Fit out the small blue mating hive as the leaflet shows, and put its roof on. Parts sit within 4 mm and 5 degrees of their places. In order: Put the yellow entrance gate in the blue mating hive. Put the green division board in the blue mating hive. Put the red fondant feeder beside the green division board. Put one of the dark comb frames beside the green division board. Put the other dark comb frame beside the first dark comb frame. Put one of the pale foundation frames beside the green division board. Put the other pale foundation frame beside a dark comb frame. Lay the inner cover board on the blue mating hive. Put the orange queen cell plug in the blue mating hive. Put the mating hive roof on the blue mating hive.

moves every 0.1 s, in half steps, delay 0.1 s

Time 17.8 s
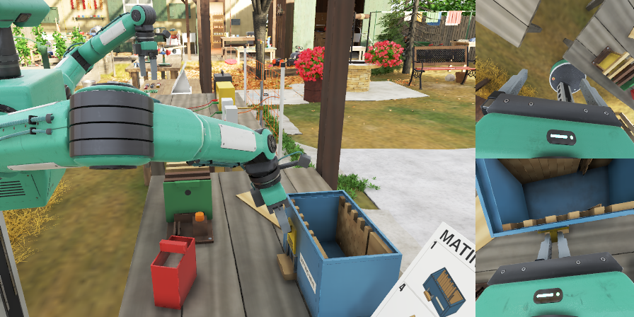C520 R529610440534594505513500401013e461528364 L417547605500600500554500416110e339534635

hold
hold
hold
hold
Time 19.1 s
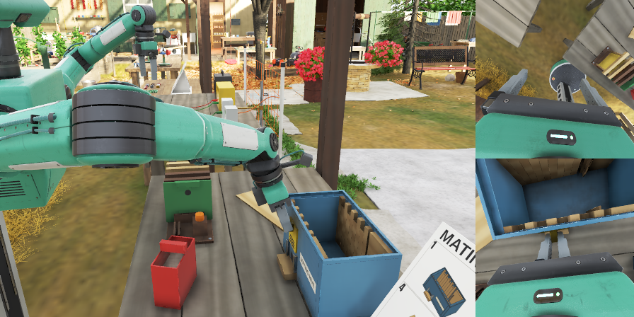C520 R530610440534594504513499401013e462527364 L417547605500600500554500416110e339534635

R499508498
R499510498502500499500
R499510498
R499510498
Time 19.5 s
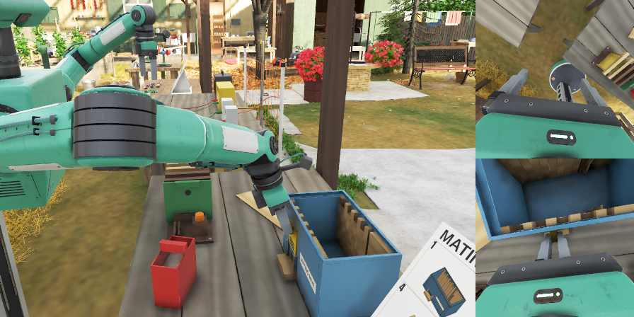C520 R530612440534594504513500401013e462528364 L417547605500600500554500416110e339534635

R499510498
R499510498
R499510498
R497510499
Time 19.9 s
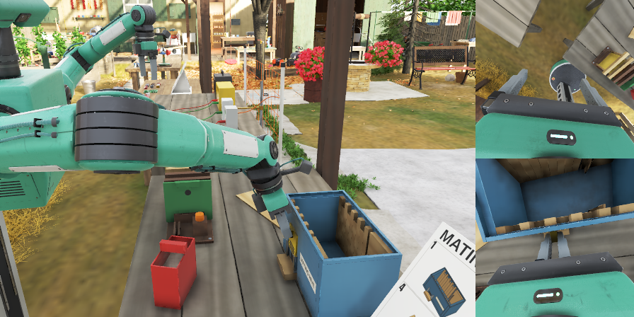C520 R530614440534594504513500401013e462530365 L417547605500600500554500416110e339534635

R497510499
R499510498
R499508498
R499508498
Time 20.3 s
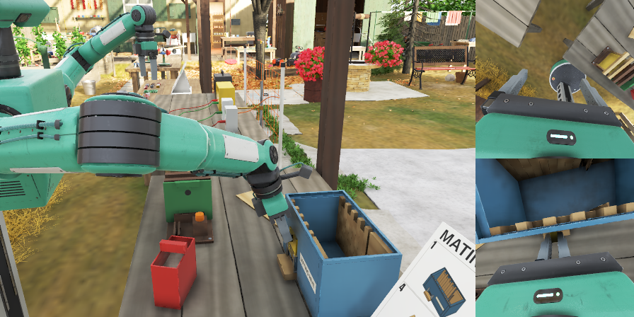C520 R530617440534594505513500401013e463531365 L417547605500600500554500416110e339534635

R499510498
R499510498
R497510499
R497510499
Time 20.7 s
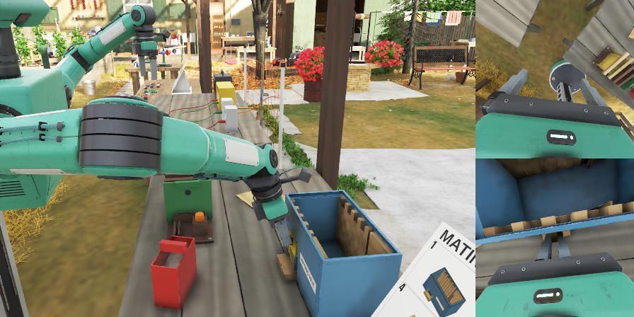C520 R530619440534594505513500401013e463532365 L417547605500600500554500416110e339534635

R499510498
R499510498
R499510498
R499498498
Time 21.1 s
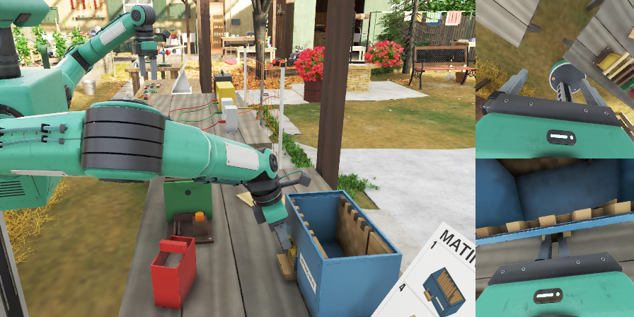C520 R530621440534594505513500401013e464533365 L417547605500600500554500416110e339534635

hold
hold
hold
hold
hold
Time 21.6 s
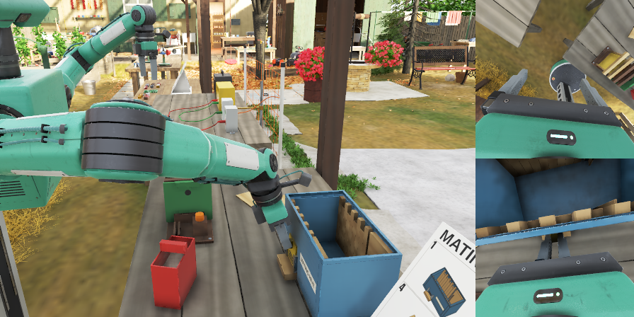C520 R530621440534594505513500401013e464533365 L417547605500600500554500416110e339534635

R499498498500500500515
hold
hold
hold
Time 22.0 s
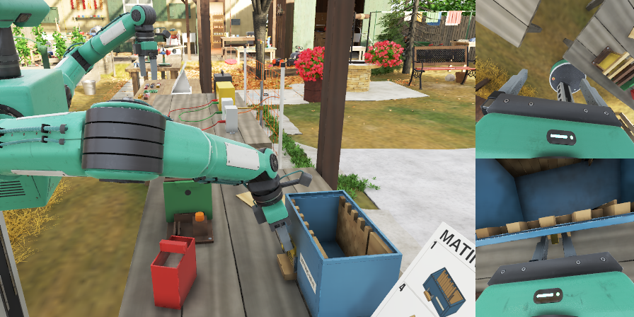C520 R530621440534594504513500401028e464533365 L417547605500600500554500416110e339534635

hold
R492484498
R485462497
R476440502501500502500
R466428513500500504500
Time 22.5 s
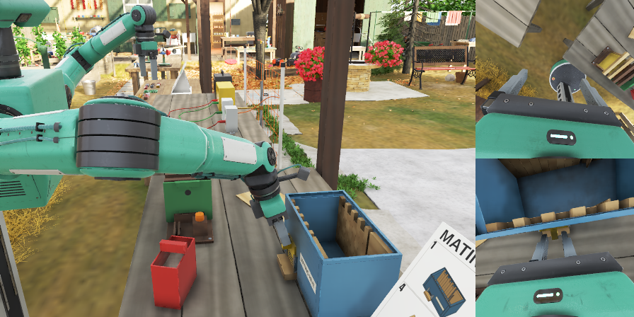C520 R527614440534594505513500401028e462530363 L417547605500600500554500416110e339534635

R449438531499500510500e497466511
R430462551498500517500e509472527
R422476565497500520500e516476539
R419480569499500519500e519478545
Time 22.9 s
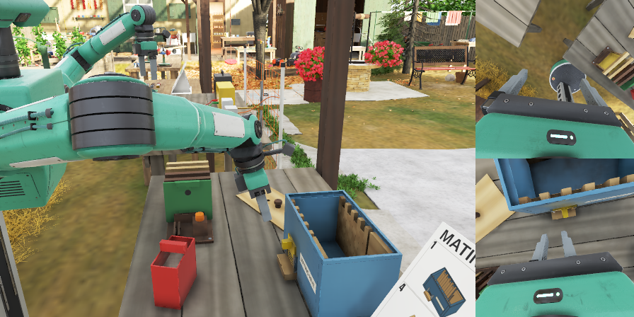C520 R513604450523597503513500401028e462524367 L417547605500600500554500416110e339534635

R418480567498500517500
R418478565498500513500
R419478564500500512500
R420478566500500512503
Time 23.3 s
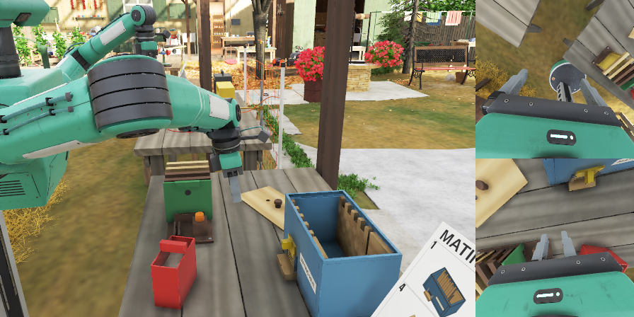C520 R497600463514599502513500401028e465520375 L417547605500600500554500416110e339534635

R422480565499500510500e513476555
R420480566499500507500e511474560
R420478566499500507500e511478563
R422478565500500509500e511482563
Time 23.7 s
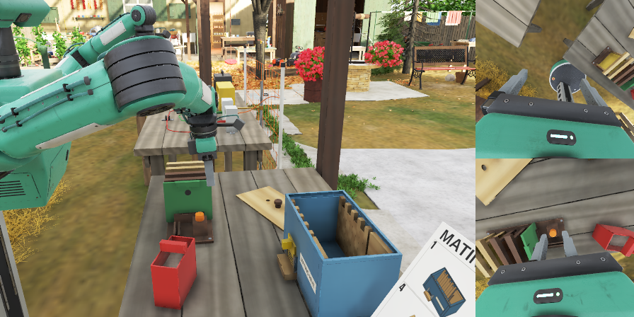C520 R480596478508600501513500401031e467515387 L417547605500600500554500416110e339534635

R423480562500500509500
R424482561500500509500
R442500547499500507500
R465520524500500504500
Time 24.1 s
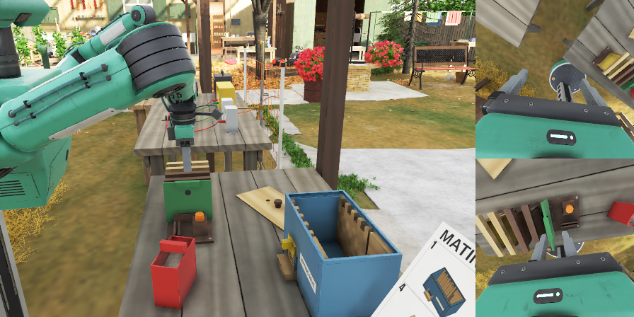C520 R463593493501600500513500401031e469511404 L417547605500600500554500416110e339534635

R484522509
R496510500501500502500
hold
hold
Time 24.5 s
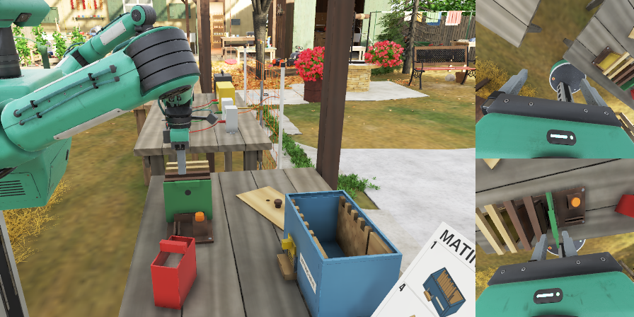C520 R461596494500600500512500401031e470512406 L417547605500600500554500416110e339534635

R497516499
R499534498500498500500
R498540497
R498538497
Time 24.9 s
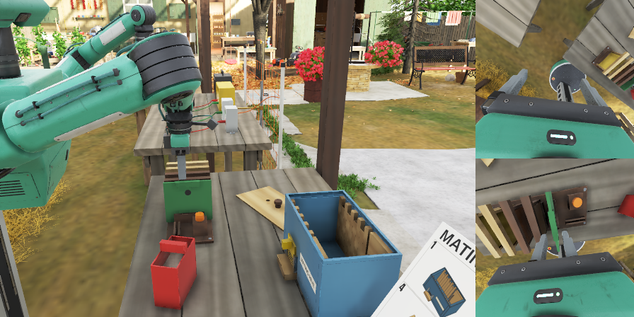C520 R461602494500600500513500401031e472515407 L417547605500600500554500416110e339534635

R498536497
R499530498
R499516498
Re499496505
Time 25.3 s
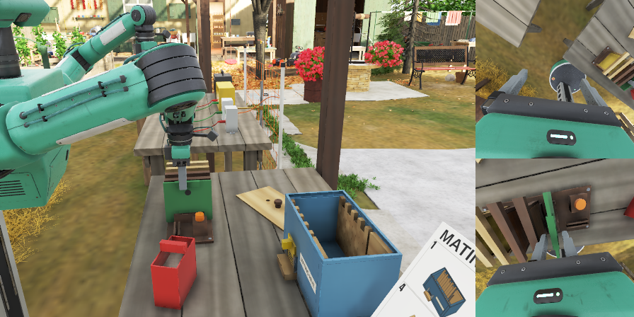C520 R461609494499600500513500401031e473519408 L417547605500600500554500416110e339534635

hold
R496498498502500499469
hold
hold
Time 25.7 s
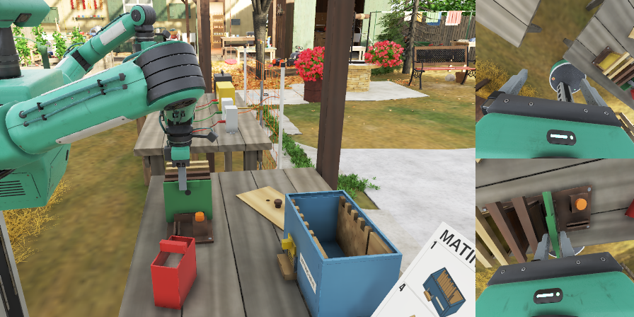C520 R461609494500600501513501401013e473518408 L417547605500600500554500416110e339534635

hold
hold
R499498498
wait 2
R499476498499500498500
R499448498
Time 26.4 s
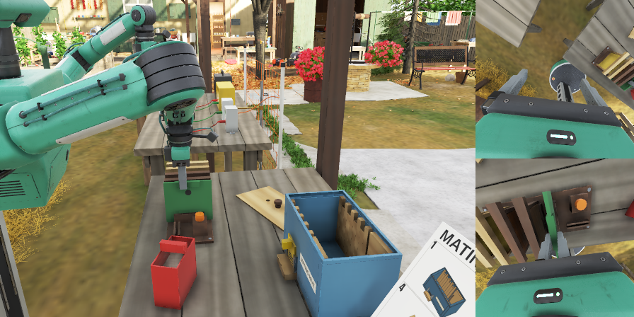C520 R461607494500600500513500401012e472517408 L417547605500600500554500416110e339534635

R498422497
R498406497498500501500
R501398497
R501396497
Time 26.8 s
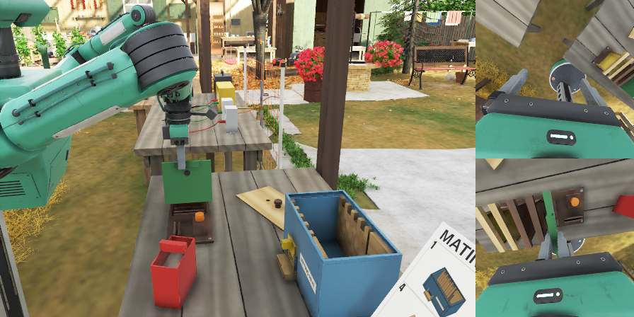C520 R461591494500600499513499401012e470511405 L417547605500600500554500416110e339534635

R505396493
R513402483
R538428465e483482462
R563458446e489500449
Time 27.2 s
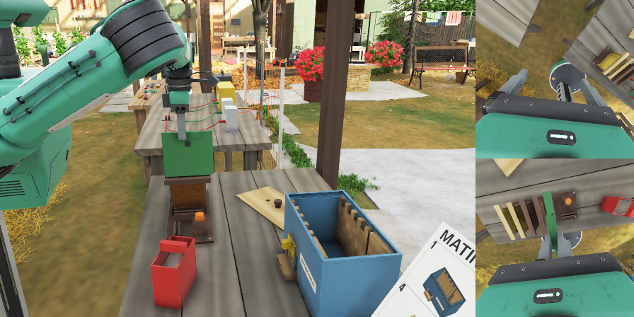C520 R463569492500600499513499401012e465502400 L417547605500600500554500416110e339534635

R577482433e495516443
R581492431e497522446
R579496432e498522455
R577496433
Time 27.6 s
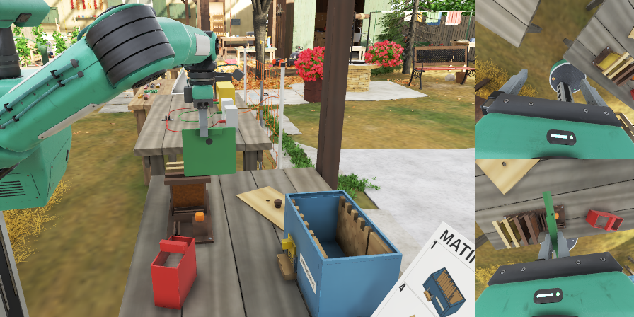C520 R481565478500600500513500401012e463504388 L417547605500600500554500416110e339534635

R579496432
R579496432
R581498431
R579498432
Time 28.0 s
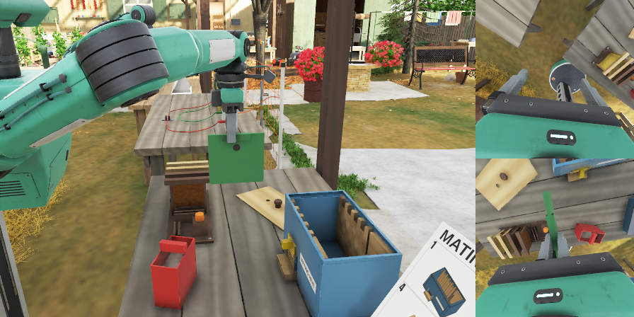C520 R501565462500600500513500401012e462511377 L417547605500600500554500416110e339534635

R579498432
R579496432e500512488
R578496430e501510495
R577498433e506516499
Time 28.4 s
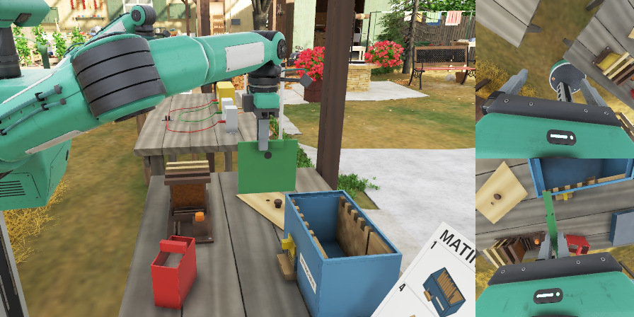C520 R517564450500600500513500401012e462514374 L417547605500600500554500416110e339534635

R579500432e510516506
R579498432
R577498433
R577498433
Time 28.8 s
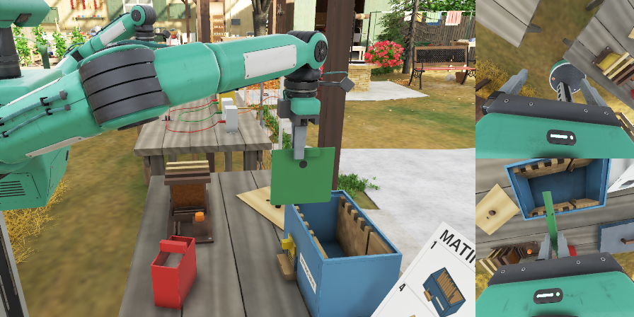C520 R535564435500600500513500401012e463517375 L417547605500600500554500416110e339534635

R576500436
R570504442
R548518459
R524530477
